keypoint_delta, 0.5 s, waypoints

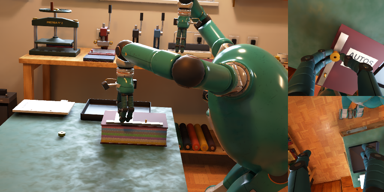R 190 257 1931, 0 100 0, -22 0 -98, 126, tips 0 -75 146, 12 74 147, -12 74 147. L -52 440 1395, -1 100 0, -37 0 93, 15, tips 0 16 144, 12 -15 146, -12 -16 146. Base. Camera 538, 1 25 97, 100 -5 0

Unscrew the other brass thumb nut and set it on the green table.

R499500500500500501500500501 L502498500525500511475500489t500505500i500495500m500495500 B500500500
